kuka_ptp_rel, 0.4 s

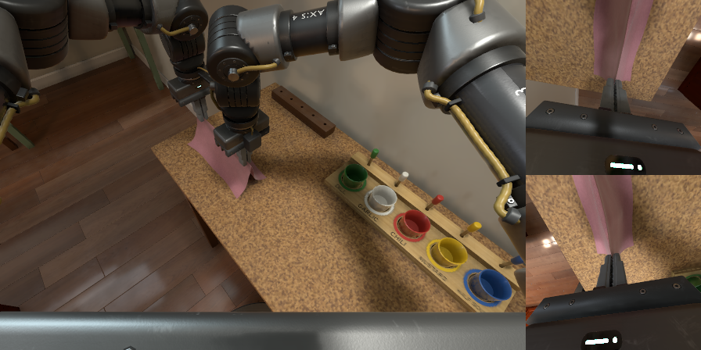R joints 101 -8 -108 84 -72 13 143, 493 44 956, 0 0 -100, 63 -77 0, 2. L joints 102 8 -123 63 -67 25 5, 644 167 955, 0 0 -100, -63 78 0, 2. Torso joints 756. Base. Head 0 56. Camera 121 0 1440, 56 0 -83, 0 -100 0

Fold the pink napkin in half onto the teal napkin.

R: PTP_REL {A1 5.98, A2 -0.04, A3 -1.49, A4 1.83, A5 2.33, A6 5.50, A7 1.98}
R: GRIP(4.7)
L: PTP_REL {A1 3.46, A2 0.16, A3 0.66, A4 0.79, A5 -2.49, A6 2.27, A7 -0.44}
L: GRIP(5.2)
